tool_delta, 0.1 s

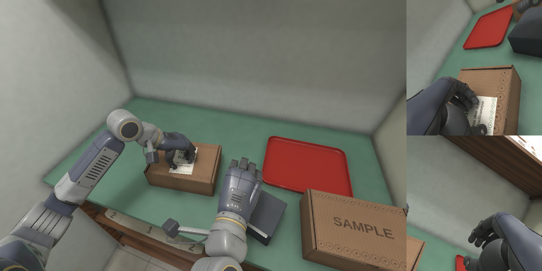R 55 409 279, 18 64 75, 31 -76 57, 23, tips 15 28 124, 22 65 125, 4 66 125, -12 66 122, -27 68 109. L -102 495 390, 0 100 0, -88 0 -48, 36, tips 15 -21 125, 21 -72 125, 4 -72 125, -12 -73 122, -27 -75 109. Base. Camera 1411, -4 69 72, 100 6 0

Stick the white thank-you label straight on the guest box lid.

R501500501500500500501t500500500i500500500m500499500r500500500l500500500 L498503482498500500501t500500500i499500500m500499501r500500500l500499500 B500500500
